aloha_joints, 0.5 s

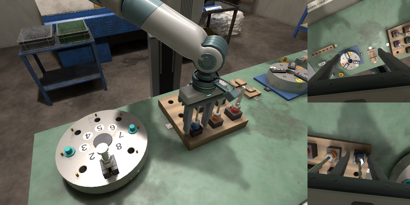R joints 107 15 -125 79 -66 65 41, 690 -94 29, 0 0 -100, 22 -97 0, 60. L joints 126 43 -110 81 114 -100 35, 638 349 314, 0 0 -100, 0 -100 0, 128. Torso joints 691. Camera 1037 -289 481, -73 12 -67, 19 98 -3
[2.202, 0.757, -1.914, 1.408, 1.992, -1.748, 0.610, 1.00, 1.866, 0.267, -2.176, 1.385, -1.160, 1.138, 0.713, 0.47, 0.691]

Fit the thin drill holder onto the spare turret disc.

[2.202, 0.757, -1.914, 1.407, 1.993, -1.748, 0.610, 1.00, 1.862, 0.269, -2.177, 1.383, -1.162, 1.135, 0.710, 0.47, 0.691]
